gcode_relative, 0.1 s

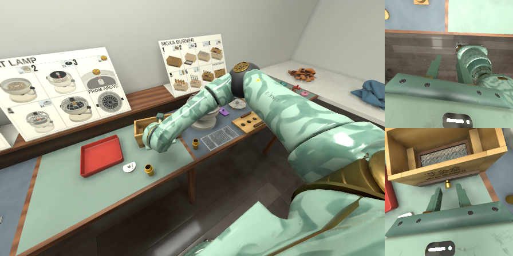R 551 -116 48, 57 -13 -81, -22 -98 0, 34. L 385 365 260, 0 2 -100, -20 -98 -2, 38. Base. Head -32 45. Camera 165 -42 505, 60 -37 -70, -52 -85 0

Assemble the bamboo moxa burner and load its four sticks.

T1 G91 G1 X-6.6 Y-17.4 Z13.0 A0.4 B1.3 C0.7 S34.4
